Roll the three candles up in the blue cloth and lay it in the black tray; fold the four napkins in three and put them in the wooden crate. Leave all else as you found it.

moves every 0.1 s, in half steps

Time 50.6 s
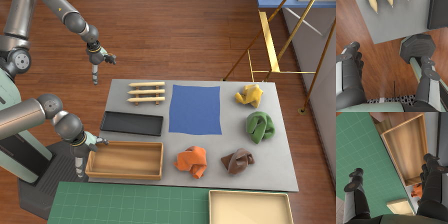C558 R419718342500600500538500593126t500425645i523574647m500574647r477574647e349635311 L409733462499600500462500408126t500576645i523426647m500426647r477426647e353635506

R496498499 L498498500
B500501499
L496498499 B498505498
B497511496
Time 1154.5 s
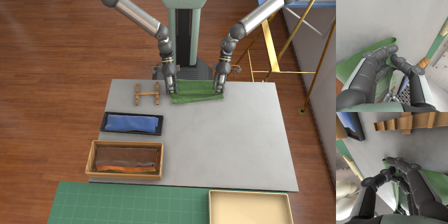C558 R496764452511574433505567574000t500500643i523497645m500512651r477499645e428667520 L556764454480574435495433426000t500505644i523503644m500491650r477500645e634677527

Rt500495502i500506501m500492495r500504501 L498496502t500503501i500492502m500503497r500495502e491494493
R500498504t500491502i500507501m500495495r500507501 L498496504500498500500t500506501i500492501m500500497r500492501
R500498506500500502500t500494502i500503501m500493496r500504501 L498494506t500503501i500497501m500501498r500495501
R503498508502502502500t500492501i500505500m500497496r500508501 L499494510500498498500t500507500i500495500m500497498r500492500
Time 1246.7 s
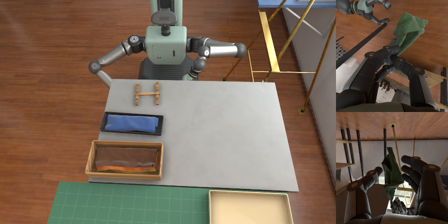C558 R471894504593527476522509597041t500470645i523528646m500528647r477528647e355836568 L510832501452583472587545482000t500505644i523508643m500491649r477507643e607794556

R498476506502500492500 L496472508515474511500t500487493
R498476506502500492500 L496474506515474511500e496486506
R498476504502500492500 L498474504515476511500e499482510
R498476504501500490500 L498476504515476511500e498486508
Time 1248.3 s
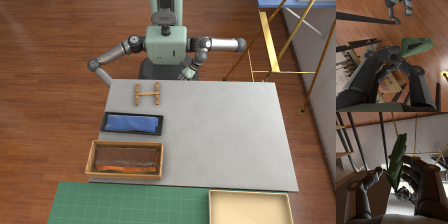C558 R469877505597509476524499597041t500470645i523528646m500528647r477528647e351837574 L509817503448580471565560548000t500505644i523508643m500491650r477507643e606786560

hold
hold
L502500502
hold
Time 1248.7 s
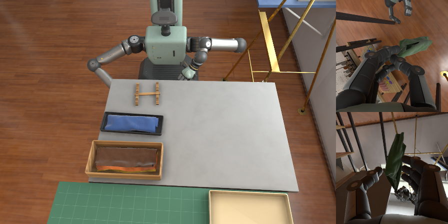C558 R469877505597509476524499597041t500470645i523528646m500528647r477528647e351837574 L509817503448580471565560548000t500505644i523508643m500491650r477507643e606787560

R500498500
L500498502
hold
hold
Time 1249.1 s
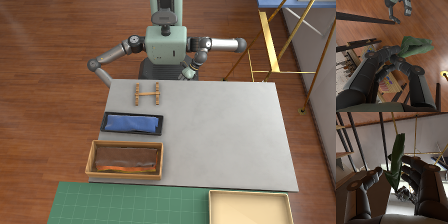C558 R469877505597509476524499597041t500470645i523528646m500528647r477528647e351837574 L509817503448580471565560548000t500505644i523508643m500491650r477507643e606787560

hold
L500496502
R500492500e502490496 L500492502e498492500
R500484500e502482496 L500486502e498484498
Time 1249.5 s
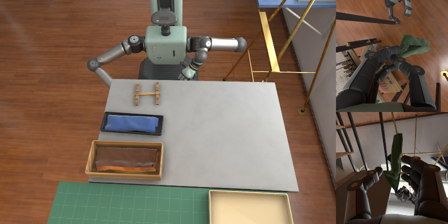C558 R469876505597509476524499597041t500470645i523528646m500528647r477528647e351836574 L509816503448580471565560548000t500505644i523508643m500491650r477507643e606786560

R500478502e502478498 L500478502e500478498
R500474502e502474498 L502474500e500474498
R500466500e502468498 L502468500e498468498
R500458500e502462498 L500460502e498462498
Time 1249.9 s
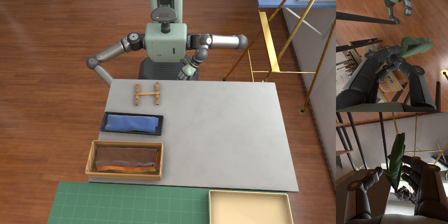C558 R469870505597509476524499597041t500470645i523528646m500528647r477528647e352830574 L509810503448580471565559548000t500505644i523508643m500491650r477507643e606780560

R500454502e500458500 L500454502e498456498
R500450502e500454500 L500448502e496452498
R500444500e500454500 L500444502e496452498
R500448500e500456500 L500450502e496454498
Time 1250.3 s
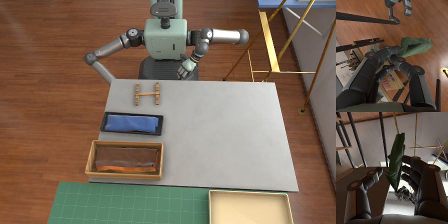C558 R469859505597508476524500597041t500470645i523528646m500528647r477528647e351820574 L509799503448580471565560548000t500505644i523508643m500491650r477507643e606770560

R500452500e500458498 L500454500e498456498
R500458502e502460498 L500456500e498458498
R500458502e502460498 L500456502e498458498
R500458502e502460498 L500458502e498458498
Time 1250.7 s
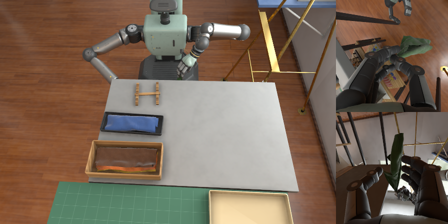C558 R469849505597509476524500597041t500470645i523528646m500528647r477528647e351811575 L509789503448580471565559548000t500505644i523508643m500491650r477507643e606761560

R500460500e502460498 L500460502e500460498
R500458500e502458498 L500458502e500458498
R500456502e502458498 L502456502e498458498
R500456502e502460498 L502456502e498458498
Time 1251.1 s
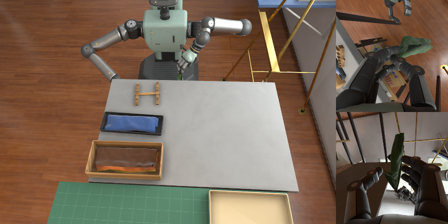C558 R469840505597509476524499597041t500470645i523528646m500528647r477528647e351801575 L509780503448580471565559548000t500505644i523508643m500491650r477507643e606752560

R500456500e502458498 L500456502e498458498
R500458500e502458498 L500456502e498458498
R502456502e502460498 L500456502e498458498
R502456502e502460498 L500456500e498458498
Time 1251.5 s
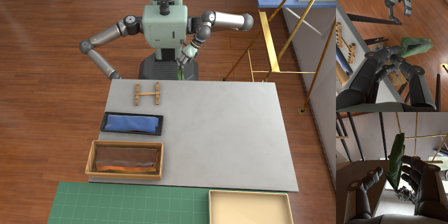C558 R470831505597509476524500597041t500470645i523528646m500528647r477528647e351792574 L509771503448580471565559548000t500505644i523508643m500491650r477507643e606742560

R500458502e502460498 L500458502e498458498
R500460500e502460498 L500460502e498460498
R500458500e502460498 L500460502e498460498
R500454502e500460500 L500456502e498458498
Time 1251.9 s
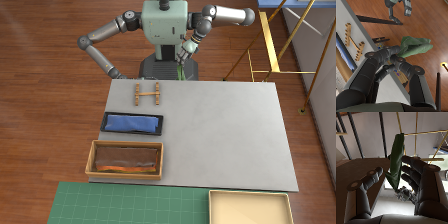C558 R469823505597509476524499597041t500470645i523528646m500528647r477528647e351783574 L509763503448580471565559548000t500505644i523508643m500491650r477507643e606733560

R500456502e500460500 L500456502e498458498
R500460502e502460498 L500458502e498458498
R500458500e502458498 L500458502e498458498
R500458500e502458498 L502458502e498458498
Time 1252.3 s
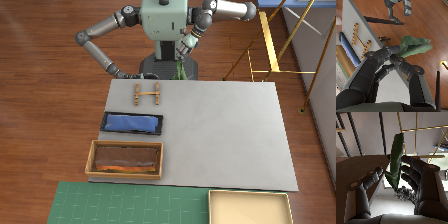C558 R469813505597509476524499597041t500470645i523528646m500528647r477528647e351774574 L509753503448580471565559548000t500505644i523508643m500491650r477507643e606724560

R500456502e502458498 L502456502e498458498
R500456502e500460498 L500456502e498458498
R500456502e502460498 L500458502e498460496
R500456502e502460498 L500456502e498458496
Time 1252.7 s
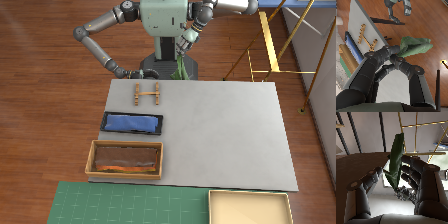C558 R469804505597509476524499597041t500470645i523528646m500528647r477528647e351765575 L509744503448580471565559548000t500505644i523508643m500491650r477507643e606715560

R500456502e502458498 L500456500e498456498
R500456502e502458498 L500454502e498456498
R500454500e502458498 L500454502e498456498
R500454500e502458498 L500456502e498456498
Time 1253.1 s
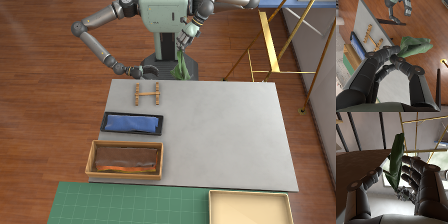C558 R469794505597509476524500597041t500470645i523528646m500528647r477528647e351756575 L509734503448580471565560548000t500505644i523508643m500491650r477507643e606706560

R500458502e502458498 L500458502e498458498
R500458502e502458498 L502456502e498458498
R502456502e502458498 L502456502e498458498
R502458502e502460498 L500458502e498458498
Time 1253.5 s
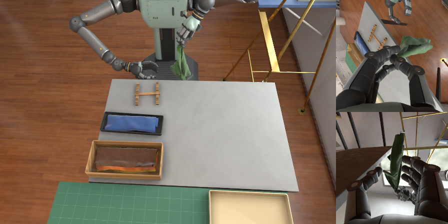C558 R469785505597509476524499597041t500470645i523528646m500528647r477528647e351746574 L509725503448580471565559548000t500505644i523508643m500491650r477507643e606696560

R500460502e502460496 L500460502e500460498
R500466502e502462496 L500466502e500462498
R500470502e504468496 L500472502e502468498
R500478500e502478496 L500480502e500478496
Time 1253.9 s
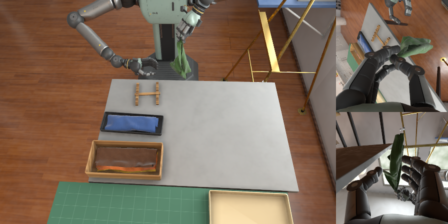C558 R469779505597509476524499597041t500470645i523528646m500528647r477528647e351738574 L509718503448580471565560548000t500505644i523508643m500491650r477507643e606688560

R500484500e502488498 L500486502e498486498
Re500496498 L502492502e498494498
hold
R500496502
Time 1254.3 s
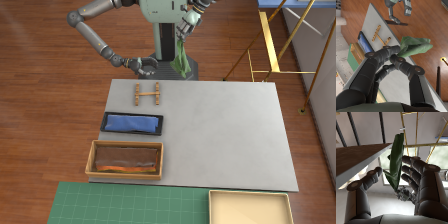C558 R469778505597509476524499597041t500470645i523528646m500528647r477528647e352736574 L509717503448580471565559548000t500505644i523508643m500491650r477507643e607687560

L500496502
hold
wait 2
R500494502 L500496502
R500486502e502488498 L500486502e498486498
